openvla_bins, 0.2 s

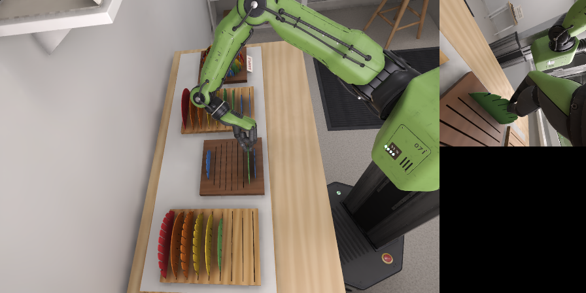R 91 5 854, 19 91 38, 95 -8 -29, 0, tips 15 40 125, 16 53 126, 7 44 67, -10 42 59. Base. Camera 843, -15 -52 -84

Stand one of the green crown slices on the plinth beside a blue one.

128 128 130 126 129 130 0 128 128 128 128 128 128 128 128 128 128 128 128 128 128 128
